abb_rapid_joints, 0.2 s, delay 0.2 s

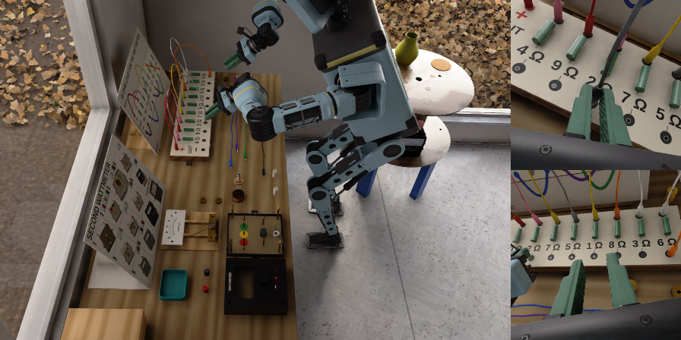R joints 126 41 -103 133 -145 76 92, 521 -112 180, 76 16 -62, 20 -98 0, 24. L joints 108 19 -100 103 -155 91 106, 593 78 70, 75 20 -63, 26 -96 1, 10. Torso joints 370. Base. Camera 458 1596 1420, -3 -67 -74, -100 0 4
T_ROB_R: MoveAbsJ [126.4,41.0,-103.5,132.9,-145.0,75.5,91.8], vmax, fine, tool0;
T_ROB_R: g_MoveTo 24.2;
T_ROB_L: MoveAbsJ [107.6,19.2,-100.3,102.7,-154.5,91.4,105.9], vmax, fine, tool0;
T_ROB_L: g_MoveTo 10.2;
Set_torso [369.7];
Set_base [0.0,0.0,0.0];

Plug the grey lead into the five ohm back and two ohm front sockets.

T_ROB_R: MoveAbsJ [126.2,41.0,-103.6,132.6,-145.2,75.3,91.7], vmax, fine, tool0;
T_ROB_L: MoveAbsJ [106.5,18.5,-102.6,100.7,-155.8,89.3,107.7], vmax, fine, tool0;
T_ROB_L: g_MoveTo 0.2;
Set_torso [370.5];
